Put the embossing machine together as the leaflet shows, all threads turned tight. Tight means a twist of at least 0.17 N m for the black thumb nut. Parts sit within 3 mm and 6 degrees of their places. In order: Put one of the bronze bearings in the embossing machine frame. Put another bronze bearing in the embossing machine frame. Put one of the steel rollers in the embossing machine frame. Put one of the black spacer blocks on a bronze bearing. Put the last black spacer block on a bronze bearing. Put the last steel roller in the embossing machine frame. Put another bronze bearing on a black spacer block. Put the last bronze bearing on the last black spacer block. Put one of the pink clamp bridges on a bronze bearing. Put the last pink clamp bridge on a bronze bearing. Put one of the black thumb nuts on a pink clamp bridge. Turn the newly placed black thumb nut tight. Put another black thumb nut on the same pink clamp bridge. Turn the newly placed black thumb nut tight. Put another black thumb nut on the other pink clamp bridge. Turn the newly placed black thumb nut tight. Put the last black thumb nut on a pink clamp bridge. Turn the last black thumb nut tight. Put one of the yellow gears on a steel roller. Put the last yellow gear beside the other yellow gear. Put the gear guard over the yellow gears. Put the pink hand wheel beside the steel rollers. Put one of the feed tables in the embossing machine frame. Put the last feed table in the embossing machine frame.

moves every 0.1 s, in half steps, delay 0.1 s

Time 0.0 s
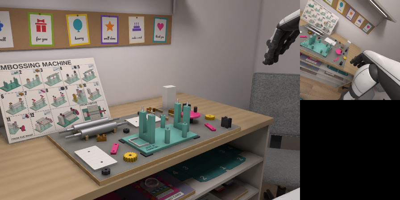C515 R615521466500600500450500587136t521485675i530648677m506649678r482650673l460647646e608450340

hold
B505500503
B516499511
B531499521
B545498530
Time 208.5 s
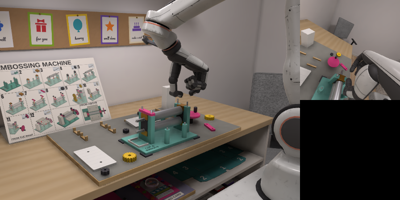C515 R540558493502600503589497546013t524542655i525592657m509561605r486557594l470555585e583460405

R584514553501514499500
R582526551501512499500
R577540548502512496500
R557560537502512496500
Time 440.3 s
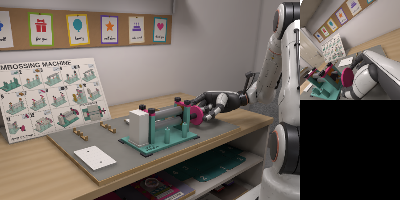C515 R552580509429540442436500577049t521518677i521614678m509564589r485561580l469560572e605490447

R492500491
R492498491501500501500
R493498490
R493498490501500501500
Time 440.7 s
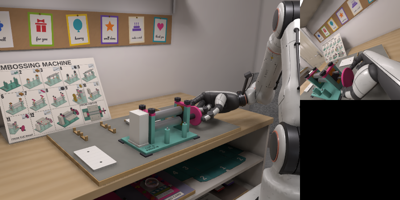C515 R550580508429540442436499577049t521518677i521614678m509564589r485561580l469560572e604489446

R492498491
R492498491501500501500
R492498491
R492498491
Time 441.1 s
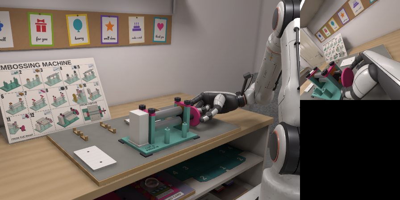C515 R548580506429539442436498577049t521518677i521614678m509564589r485561580l469560572e603489446

R492498491
R492498491
R493498493
R496498496
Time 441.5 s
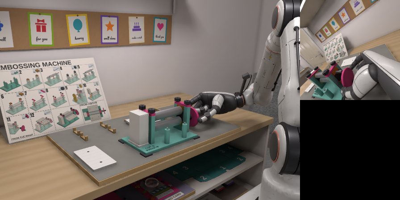C515 R546580505429539442436497577049t521518677i521614678m509564589r485561580l469560572e603488445

hold
R500498497
hold
Rt500510499i501490499
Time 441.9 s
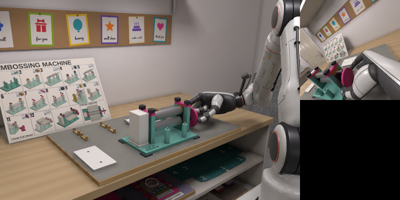C515 R546580504429539442436497577049t521518677i521614678m509564589r485561580l469560572e602488444

Rt500503500i500497500
Rt500499500i500501500
Rt500499500i500501500
Rt500498500i500502500
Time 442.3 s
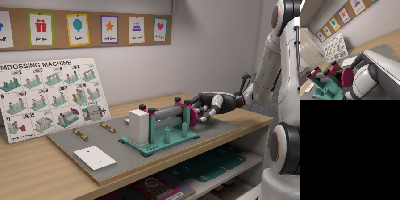C515 R546580504429539442436497577051t521517677i521615678m509564589r485561580l469560572e602488444

Rt500498500i500502500
Rt501495500i500506500m500499503r500499502l500499502
Rt500494500i500507500m500499508r500500505l500500504
Rt500495500m500497510r500499506l500498505
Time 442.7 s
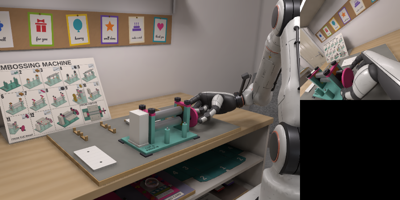C515 R546580504428539442436497577055t521514677i521618678m509563589r485561580l468560573e602488444

Rm500499510r501495506l502497508
Rm500500508r501496506l501498505
Rr500499506
Rm500500503r500501505l500500502
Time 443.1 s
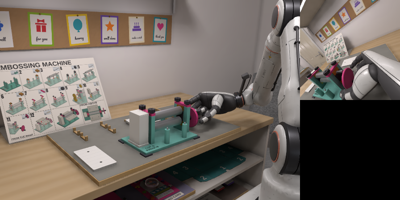C515 R546580504428539442436497577062t521510677i521623678m509561602r486556588l469556581e602488444

Rr500500503
R500496500501500499500t500497500i500503500r500500502l501500502
R508478506503500497500t500492500i500509500l501499502
R514456509506500494500t501486500i501514500
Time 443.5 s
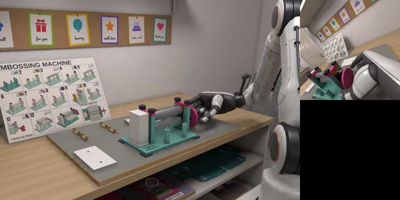C515 R546580504429540442436497577063t521509677i521624678m509561605r486557593l469556583e602487444

R508424503510500487500t501483500i501516500
R493404493513500482500t501485499i501515499
R461410468516500479500t500489498i500510498m499500501
R430428445517500481500
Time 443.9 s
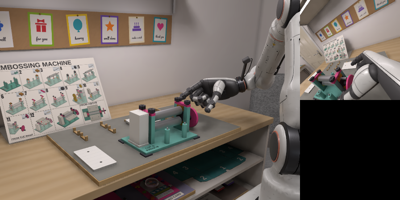C515 R547565506432550446436498577092t522490677i522644678m509561605r486557594l470556584e600481432

R412450429517500481500
R408470425517500481500
R404482420519500479500
R407488423517502478500
